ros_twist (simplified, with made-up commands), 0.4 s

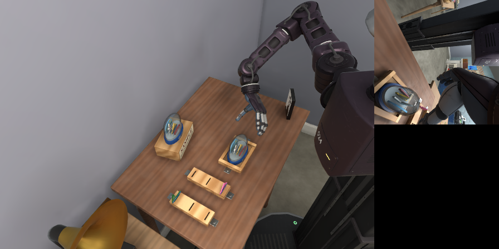R 263 -223 157, 46 45 -77, -72 70 -2, 81, tips 13 -10 103, 18 89 104, 3 90 106, -11 90 102, -23 85 87. Base. Camera 429 400 901, 6 -66 -75, -100 1 -9

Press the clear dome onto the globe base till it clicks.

twist: {linear: {x: -0.037, y: -0.014, z: 0.025}, angular: {x: 0.00, y: 0.01, z: -0.14}}
gripper: {position: 0.081}
thumb: {thumb_x: 0.000, thumb_y: 0.000, thumb_z: 0.000}
index: {index_x: 0.000, index_y: 0.000, index_z: 0.000}
middle: {middle_x: 0.000, middle_y: 0.000, middle_z: 0.000}
ring: {ring_x: 0.000, ring_y: 0.000, ring_z: 0.000}
little: {little_x: 0.000, little_y: 0.000, little_z: 0.000}
cmd_vel: {linear: {x: 0.000, y: 0.000}, angular: {z: 0.000}}
